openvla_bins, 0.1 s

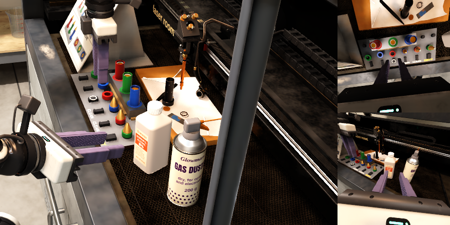R -116 61 924, 63 -2 78, 70 46 -55, 41. L -174 -97 1237, -8 82 57, 36 55 -75, 31. Base. Camera 726, 8 -82 -57

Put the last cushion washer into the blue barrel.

128 128 128 128 128 128 82 125 134 131 128 128 128 61 128 128 128
